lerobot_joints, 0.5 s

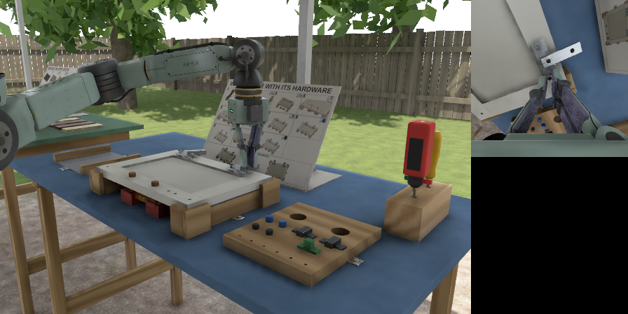R joints -31 101 82 88 -100 -99 53, 762 -133 105, 0 0 -100, 93 -37 0, 8. Torso joints 619. Base. Camera 77 -779 360, 68 68 -26, 71 -71 0
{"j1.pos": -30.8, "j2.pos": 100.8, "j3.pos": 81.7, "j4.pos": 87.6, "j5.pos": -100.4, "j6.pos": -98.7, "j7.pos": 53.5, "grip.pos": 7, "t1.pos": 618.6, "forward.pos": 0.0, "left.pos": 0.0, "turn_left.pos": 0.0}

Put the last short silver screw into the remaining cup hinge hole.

{"j1.pos": -30.9, "j2.pos": 100.3, "j3.pos": 81.8, "j4.pos": 87.7, "j5.pos": -100.4, "j6.pos": -98.5, "j7.pos": 53.1, "grip.pos": 0, "t1.pos": 618.6, "forward.pos": 0.1, "left.pos": 0.0, "turn_left.pos": 0.0}
